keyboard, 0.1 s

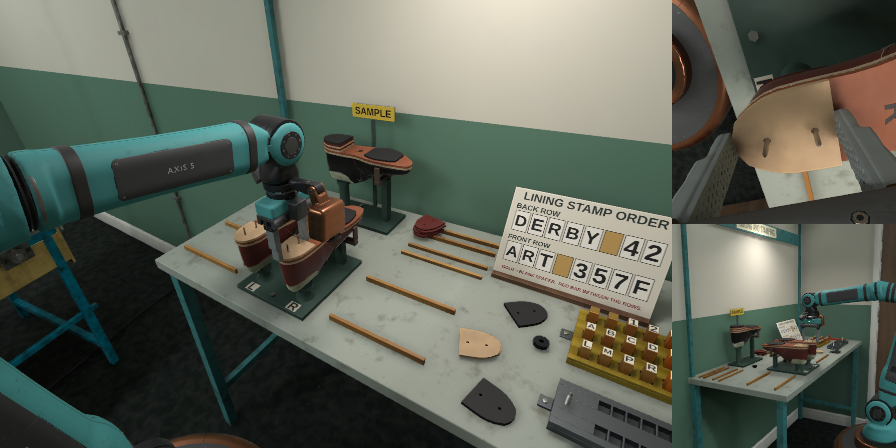R -125 448 660, 0 100 -1, 59 0 81, 72. Camera 611, -4 52 85, 100 7 0

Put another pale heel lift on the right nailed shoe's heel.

> r2 z11
